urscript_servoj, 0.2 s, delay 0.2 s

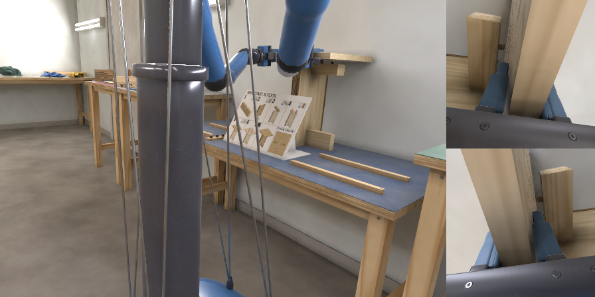R joints -41 51 47 -89 -46 -6, 779 170 1144, 99 -10 8, 8 0 -100, 32. L joints 24 33 80 62 -34 -145, 797 407 1144, 99 -11 8, -8 1 100, 32. Torso joints 658. Base. Camera -528 -606 1089, 67 70 -26, 73 -68 4
servoj([-0.7094, 0.8875, 0.8244, -1.5526, -0.8082, -0.1078]) # right
rq_move(169) # right
servoj([0.4115, 0.5782, 1.3976, 1.0877, -0.5924, -2.5292]) # left
rq_move(169) # left
set_torso([0.658])
set_base([0.000, 0.000, 0.0000])

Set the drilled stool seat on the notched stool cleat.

servoj([-0.7084, 0.8511, 0.8817, -1.6076, -0.7910, -0.0680]) # right
rq_move(255) # right
servoj([0.4005, 0.5570, 1.4109, 1.1849, -0.5232, -2.6190]) # left
rq_move(255) # left
set_torso([0.659])
set_base([0.000, 0.000, -0.0001])
